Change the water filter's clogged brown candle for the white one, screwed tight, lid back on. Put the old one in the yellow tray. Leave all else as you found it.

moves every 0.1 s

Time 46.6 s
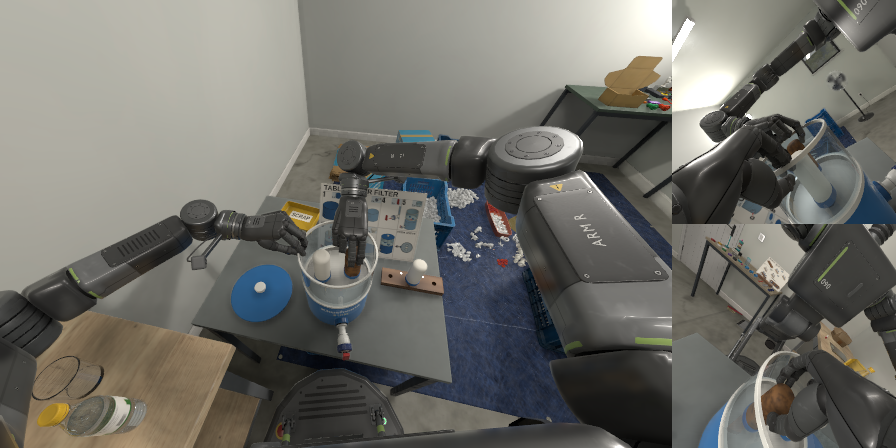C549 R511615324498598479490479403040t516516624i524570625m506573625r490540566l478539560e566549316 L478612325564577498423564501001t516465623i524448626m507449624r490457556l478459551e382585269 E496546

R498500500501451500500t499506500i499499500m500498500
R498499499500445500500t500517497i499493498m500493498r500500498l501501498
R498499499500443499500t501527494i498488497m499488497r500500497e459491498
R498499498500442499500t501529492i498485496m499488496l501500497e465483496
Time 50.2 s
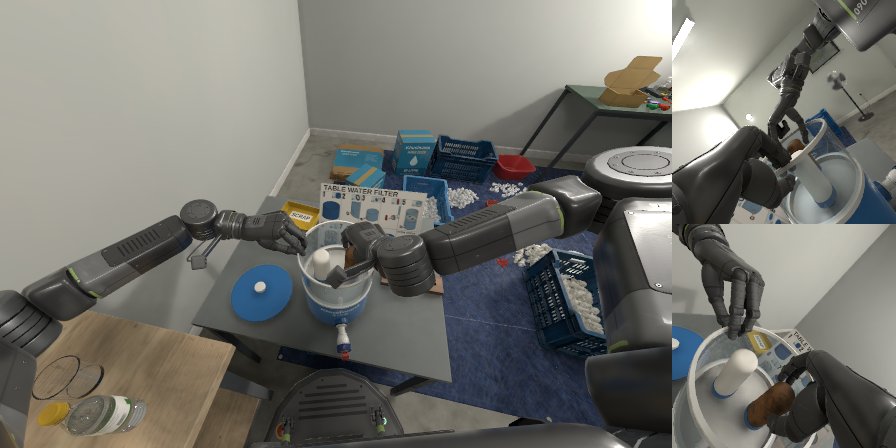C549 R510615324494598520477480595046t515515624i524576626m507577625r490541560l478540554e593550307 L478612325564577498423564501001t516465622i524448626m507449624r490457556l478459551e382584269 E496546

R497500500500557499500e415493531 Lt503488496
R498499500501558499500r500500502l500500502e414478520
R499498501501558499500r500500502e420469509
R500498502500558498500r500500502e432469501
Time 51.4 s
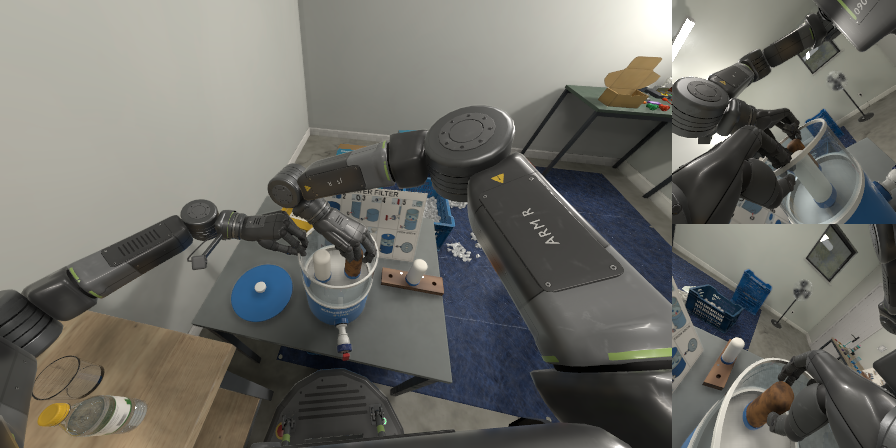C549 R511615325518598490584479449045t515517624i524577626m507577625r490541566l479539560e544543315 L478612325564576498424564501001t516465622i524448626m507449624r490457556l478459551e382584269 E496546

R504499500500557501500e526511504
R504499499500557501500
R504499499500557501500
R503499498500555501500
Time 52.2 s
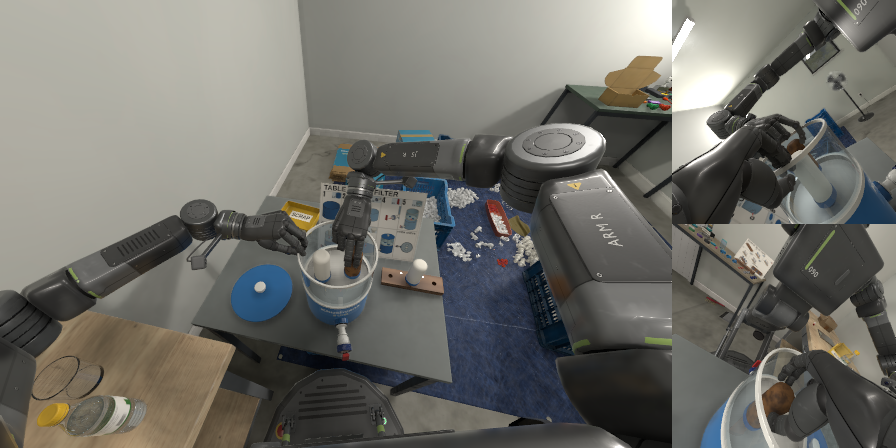C549 R511615324494598480471479406045t515517624i524577626m507577625r490541566l479539560e573547314 L478612325564577498423564501001t516465622i524448626m507449624r490457556l478459551e382584269 E496546

hold
hold
hold
Rt500505500i500495500m500495500
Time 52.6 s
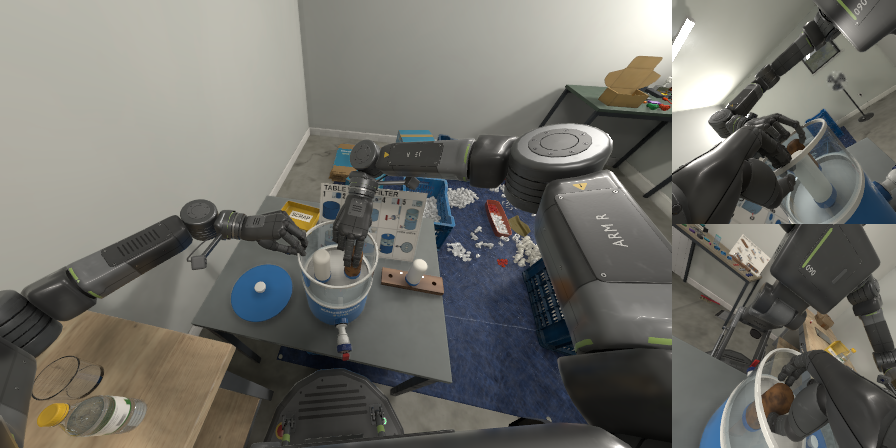C549 R511615324494598480470479407045t515516624i524577626m507577625r490541566l479539560e574547314 L478612325564576498424564501001t516465622i524448626m507449624r490457556l478459551e382584269 E496546

R500500500500499500500
R500500500500498500500t500501500i500495500m500495500
R500499499500495500500t500498500i500495500m500499500
R500499499500488500500t500501500i500499500m500499500
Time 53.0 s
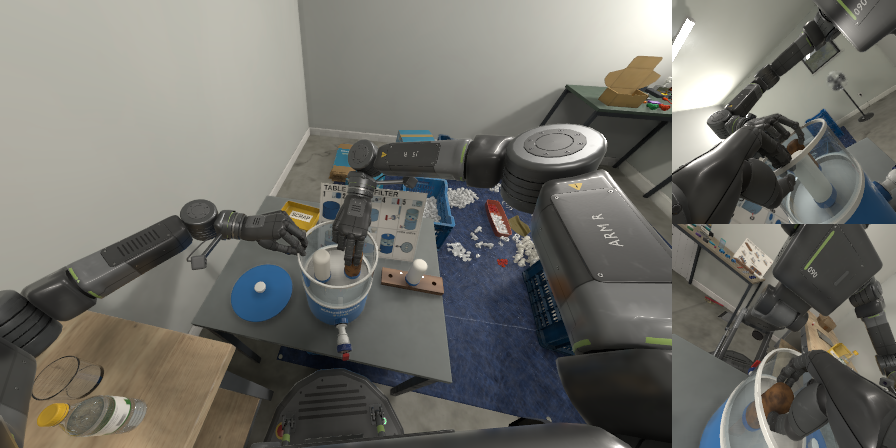C549 R511615324495598480475479406040t515517624i524571626m506573626r490541566l479539560e573547314 L478612325564577498423564501001t516465622i524448626m507449624r490457556l478459551e382584269 E496546

R500499500501479500500t500513498i500495499m500495498r500500499l500501499
R499500500501469500500t501525495i499491498m499489497r500500497l501500497
R499499500500460500500t502530491i498486496m499486495
R498499499500451500500t502528492r500500497l501501497
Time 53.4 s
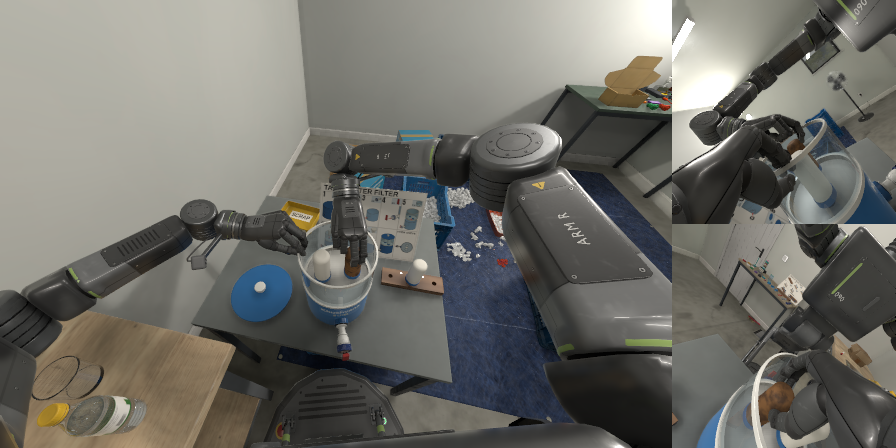C549 R511615325502598480510480403035t515521624i524571626m506572625r490541564l479539557e561548316 L478612325564577498423564501001t516465622i524448626m507449624r490457556l478459551e382584269 E496546

R498499499500445500500t502529492i498484496m500484495r500500497l501501497
R498499499500443499500t502528492
R499499498500442499500m500485495r500500497l500500498e465484496
R499499498500441499500t502529491i498485496r500500497l500500498
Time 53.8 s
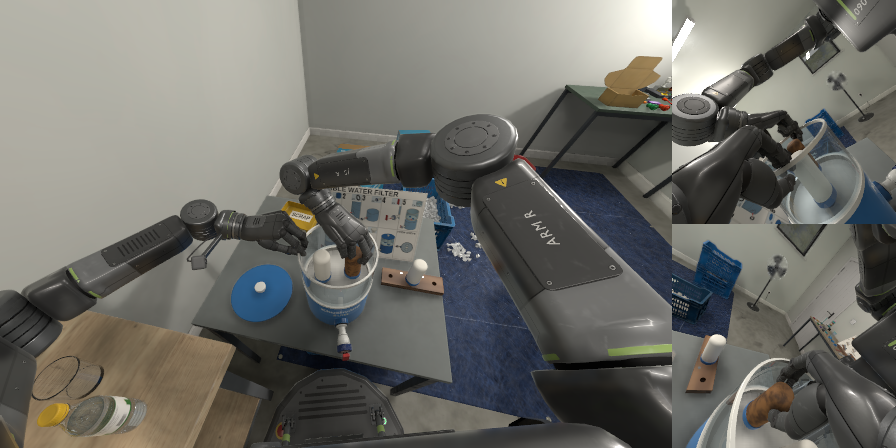C549 R511615325517598488580479443035t515521624i524570625m506571625r490540560l479540554e546545315 L478612325564576498424564501001t516465622i524448626m507449624r490457556l478459551e382584269 E496546

R500499498500442500500
R500499498500442500500r500501497l500501498
R500499498500443500500
R499499497501442500500
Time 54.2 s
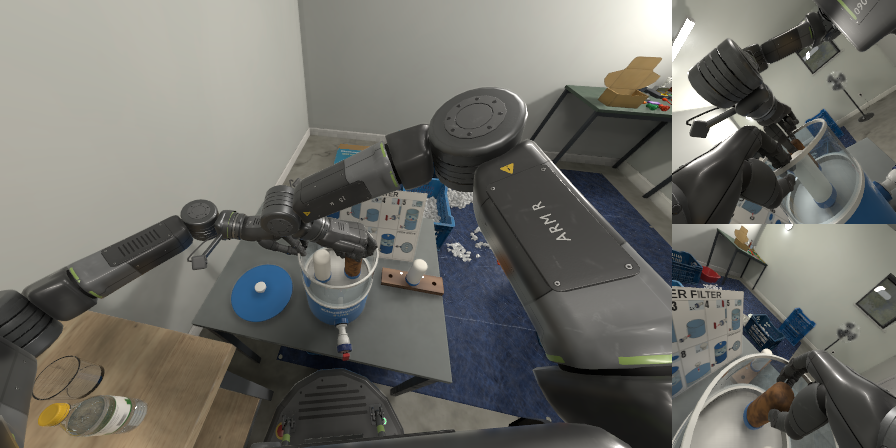C549 R510615325520598503596480517035t515521624i524570625m506571625r490541557l479541552e543537314 L478612325564576498424564501001t516465622i524448626m507449624r490457556l478459551e382584269 E496546

R500499497501443500500
R501499497500442500500r499501499l500501499
R501499497500443499500
R502499497500443499500e539492499
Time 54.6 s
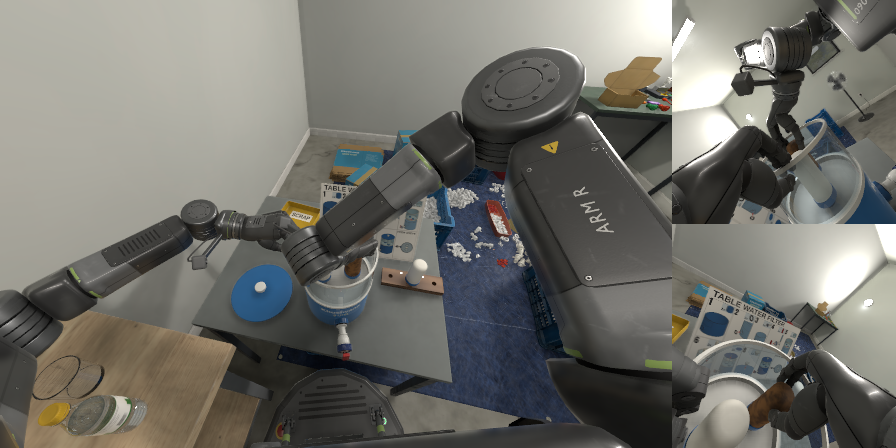C549 R510615325512598517556479580035t515521624i524570625m506571625r490542556l478542551e549528312 L478612325564576498424564501001t516465622i524448626m507449624r490457556l478459551e382585269 E496546

R502499497500443500500e558504500
R503499498500443501500
R503499498501442501500e570493485
R502499498500442501500e586506477
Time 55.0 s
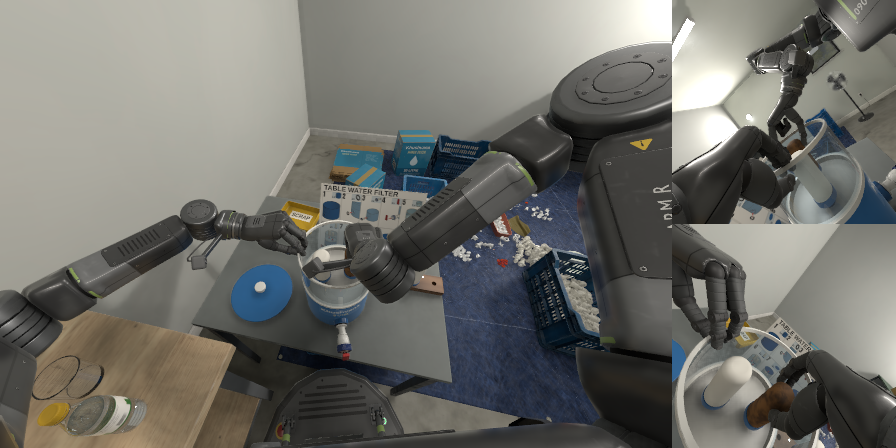C549 R510615324497598520483480596035t515521624i524570625m506571625r490542556l478542551e573526310 L478612325564577498424564501001t516465622i524448626m507449624r490457556l478459551e382584269 E496546

R502499498500444501500e594525469
R504499500501451501500e583531466
R504499501501461501500e555524471
R502499502501477501500e528513483
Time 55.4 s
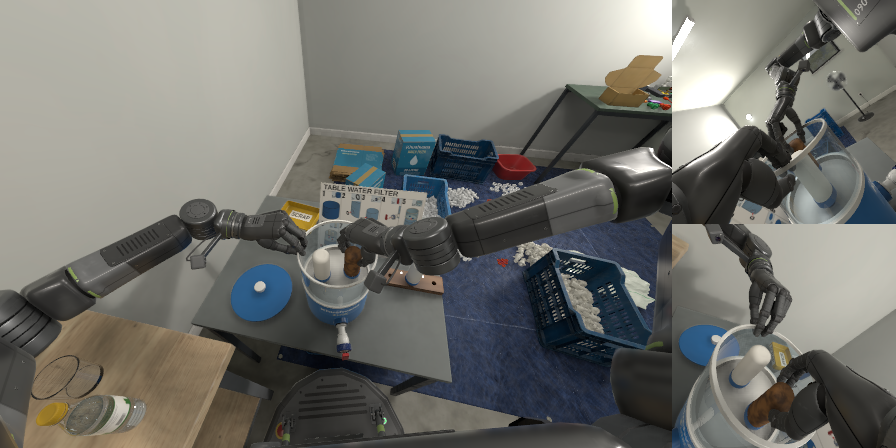C549 R510615323486598515430480569035t515521624i524570625m506571625r490542556l478542551e602535299 L478612325564577498423564501001t516465623i524448626m507449624r490457556l478459551e381584269 E496546

hold
hold
hold
Rt501522494i499489497m500489496r500501500 Lt502491498i497509497
Rt500508499i500496499m500496499e503506499 Lt501497499i499503499m500501499
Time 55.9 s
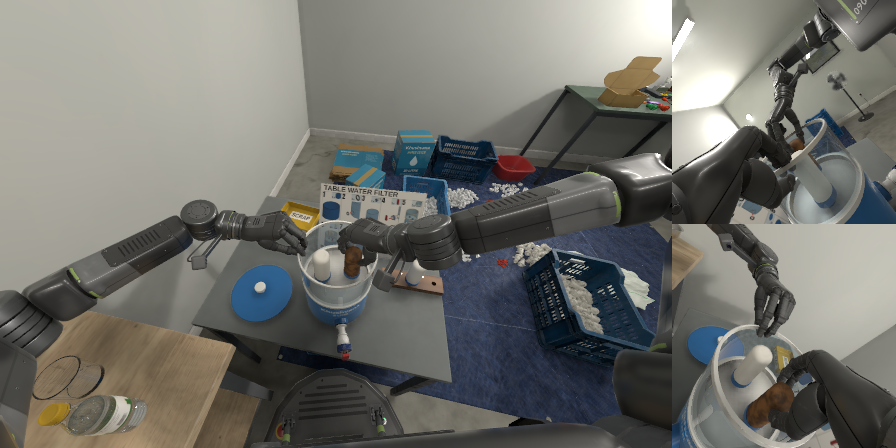C549 R510615324485598514428479566035t515520624i524570625m506571625r490542556l478542551e605536298 L478613325564577498423564501002t516465623i524448626m507449624r490457556l478459551e382585269 E496546

Rt500499500i500501500m500501500r500499500e506510498 Lt500501500i500499500m500499500
Rt500499500i500502500r500499500 Lt500501500m500498500
R500499499500501500500t500499500i500502500m500502500e504508499 Lt500502500i500499499m500498500
R500498499t500499500i500502500m500502500e503507499 Lt500503500i500498499m500498500
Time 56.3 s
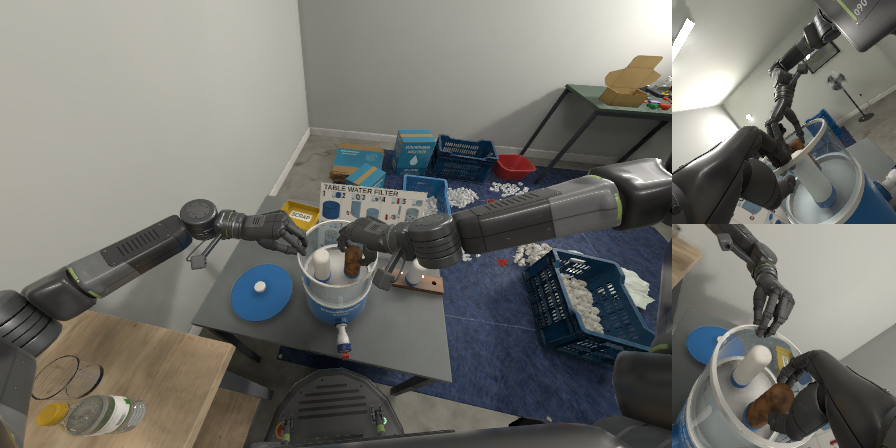C549 R510614324485598514428479567040t515518624i524572625m506573625r490542556l478542551e606538297 L478612325564576498424565501005t516467623i524446626m507447624r490457556l478459551e382584269 E496546

R500493499t500496500i500506500m500506500r500500501l500499501e506506497 L501499499500499500500t500507500i500493499m500493500r500501501l500501501
R500485499t501493500i500508500m500508500r500498503e507502495 Lt500514501i500483500m500485501r500501502l500501504
R500473498t500495500m500506500r500499506l501498505e508493492 Lt500520501i500480500m500480501r500502506l500501503e499499499
R501462498500501500500t500498500l501499504e505481490 L500498499t500520502i499480501m500479501r500501504l501501506
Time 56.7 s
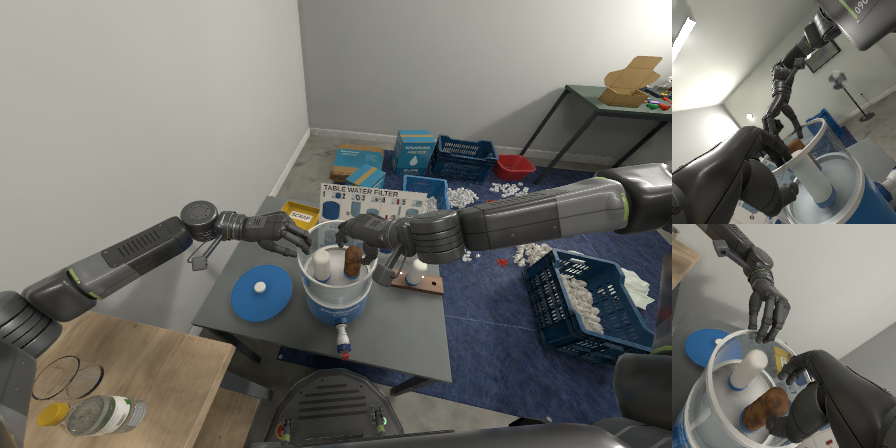C549 R510610324485598514429480567053t515512625i524579625m506580626r490540559l478540553e608539295 L478613325564576499424564501032t516479623i524432625m507433625r490458558l478460554e381585269 E496546

R503458499500507500500r500500503l501498504e504473490 L500492499t500511501r500503504
R505462500500515500500t500501500r500500502l501498503e499476494 L500486499500499500500t500503500r500502503l501501504
R510475500500528500500r500500502l500499503e489485504 L499476499501498501500t500497500m499498500r500501503l500500502
R514489501500540500500r500500502l500500502e477492517 L497471499500495503500i500499499
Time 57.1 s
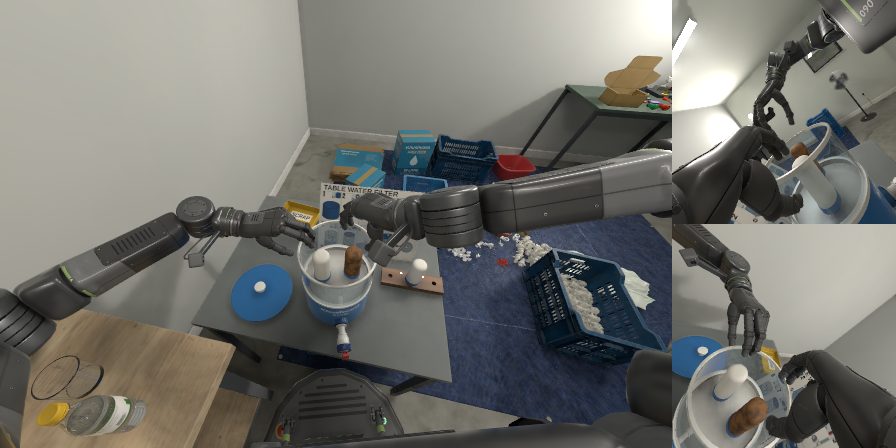C549 R512596324487598516439479576053t515512624i524580625m506581626r490540563l479538557e608531293 L478609325564576499424564500055t515490624i523420626m507419625r490461563l479461559e380582269 E496546

R516497502500547500500r500500502e463492526 L493473498499486508500r500500502l500500501
R516500503501548500500r500500502l500501501e454490529 L488480497498477513500r500499502
R515499502501544500500e455489525 L487485496497474514500
R513498502501538499500e460491520 L488486496497476512500
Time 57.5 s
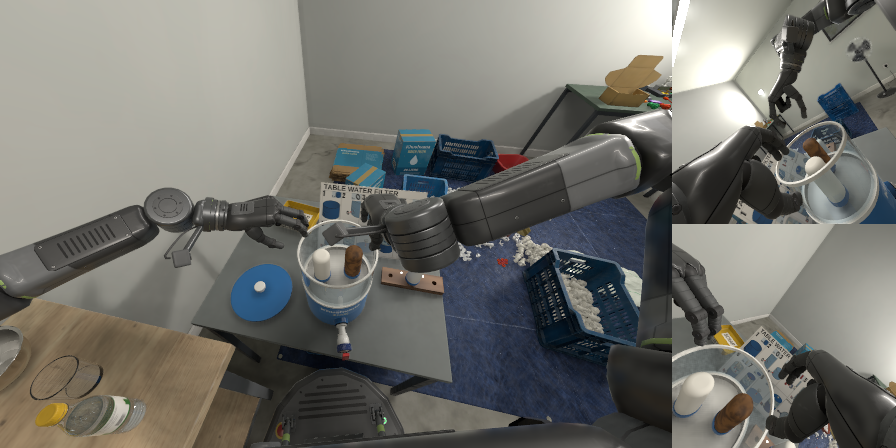C549 R519595325499598521500479598053t515513624i524580625m506581626r490540566l478539559e594527302 L474600325550585513417552478054t516488624i524419625m506419626r490460566l479461560e373568264 E496546

R512499502500533499500e465494515 L490488497496478511500
R511501502500531499500e467492512 L492490498495479510500
R511501502500529500500e468482505 L493490499495480509500
R511500502500528500500e469477501 L494491498494481509500e499475501
